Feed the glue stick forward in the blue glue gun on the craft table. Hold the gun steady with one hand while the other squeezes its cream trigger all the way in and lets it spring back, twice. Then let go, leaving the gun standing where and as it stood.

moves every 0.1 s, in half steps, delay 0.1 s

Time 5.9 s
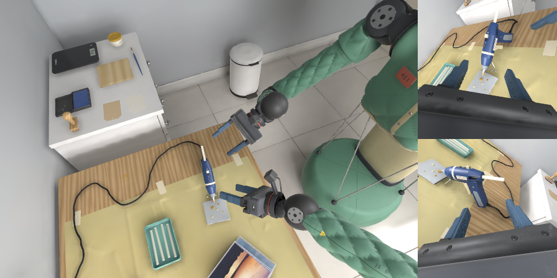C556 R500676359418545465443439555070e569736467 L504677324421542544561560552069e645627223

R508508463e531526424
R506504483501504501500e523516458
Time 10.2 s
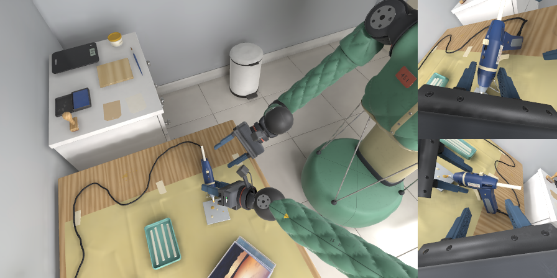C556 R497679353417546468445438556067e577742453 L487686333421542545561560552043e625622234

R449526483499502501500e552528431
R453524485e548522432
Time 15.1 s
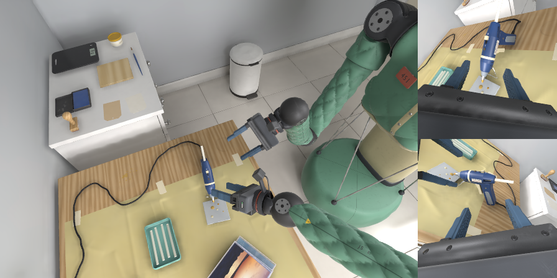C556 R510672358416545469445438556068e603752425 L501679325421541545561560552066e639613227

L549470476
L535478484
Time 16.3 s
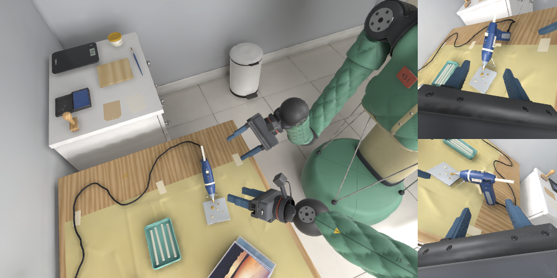C556 R510672357416545469445438556068e604751426 L509675320421542545561560552066e647609224

done
